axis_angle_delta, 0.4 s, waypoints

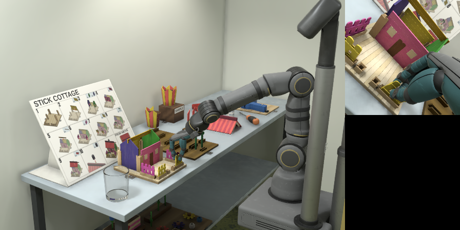R 405 217 42, 3 2 -100, 100 4 3, 5, tips 13 30 105, 18 48 106, 3 47 106. Base. Camera -380 1413 653, 53 -79 -30, -83 -56 0

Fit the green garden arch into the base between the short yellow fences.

position: 0.6 -3.9 5.1; rotation: -0.10 0.09 -0.99 3.7; gripper: 2.9; thumb: 0.0 -1.2 -0.1; index: 0.0 1.3 -0.1; middle: 0.0 1.3 0.0
base: 0.0 0.0 0.0
